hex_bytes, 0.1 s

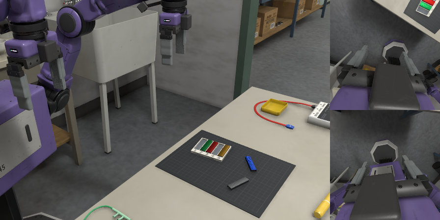R -262 295 627, 0 100 0, -39 0 -92, 94. L 22 307 900, 0 100 0, -39 0 -92, 94. Base. Camera 500, -1 48 88, 100 1 0

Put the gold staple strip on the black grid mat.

80080080080080080000080080080080080080000094D800800
